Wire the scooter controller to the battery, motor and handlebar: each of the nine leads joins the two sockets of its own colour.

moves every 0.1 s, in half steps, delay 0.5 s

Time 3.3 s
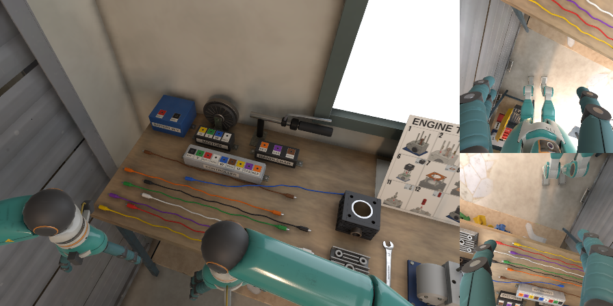C552 R497667292499600501400499495126t500425646i512574647m488574647e565622261 L429668305500600499600500505126t500575645i512426647m488426647e357622287

hold
R500492500e500506507 L500492500e502506503
R499474498502500499500e499510516 L499474498503500501500e504508509
R500460500e496508522 L499458498e507502507
R502454499502500499500e494508523 L500454500e511494505
R500462500e494508523 L500462500e511494502
R499480503e492508517 L501482502497500499500e506496498
R499500503497500499500e495516513 L499502503e506506501
Re498516508
L500506500
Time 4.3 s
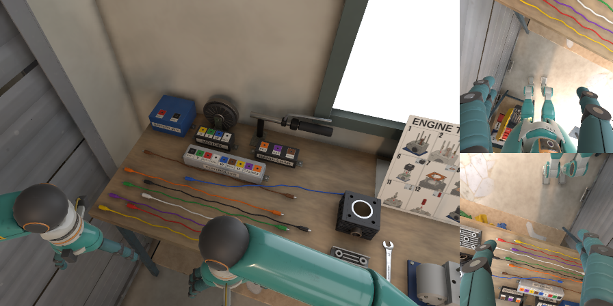C552 R497658292499600502400499495126t500425646i512574647m488574647e564624265 L429660305500600501600500505126t500575645i512426647m488426647e359622288

hold
hold
B502500499
B509498493
B520495483
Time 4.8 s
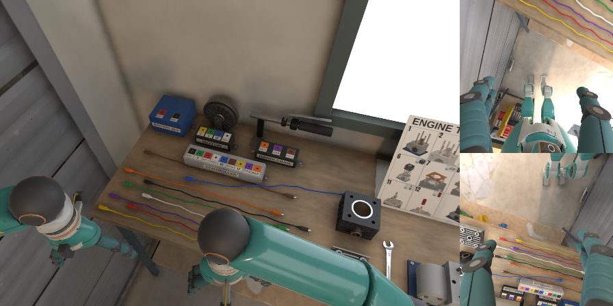C552 R497657292499600500400499495126t500425646i512574647m488574647e563627268 L429658305500600499600500505126t500575645i512426647m488426647e360623288

R502502506 B532491473
B543488465
B551486459
B556484454
B560482450
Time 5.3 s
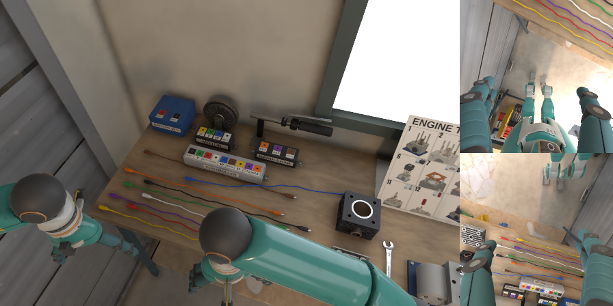C552 R500656294500600501400500498126t500425646i512574647m488574647e565626269 L432658308500600500600500502126t500575645i512426647m488426647e363623294

B561482449
B560482449
B556483453
B551485458
B543488464
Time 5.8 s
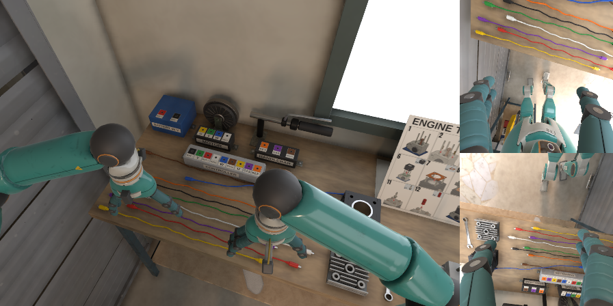C552 R522656312500600501401500513126t500425646i512574647m488574647e583627277 L457658337500600499599500486126t500575645i512426647m488426647e387623333

B534491472
B523494481
B510497491
hold
hold
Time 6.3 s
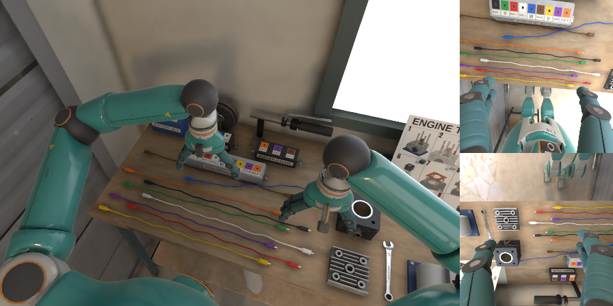C552 R550657327500600501405499530126t500425646i512574647m488574647e603627281 L490658363500600499595500470126t500575645i512426647m488426647e419623370

hold
hold
hold
hold
hold
